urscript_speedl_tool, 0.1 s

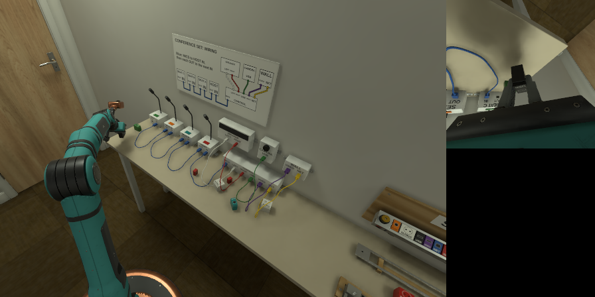R -581 810 1054, -3 82 58, -100 0 -4, 22. Base. Camera 880, 3 65 76, 100 -5 0

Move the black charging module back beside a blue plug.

speedl(in_tool([0.039, -0.248, -0.023, 0.00, 0.00, 0.00]), a=5)
rq_move(255)
set_base([0.000, 0.000, 0.00])
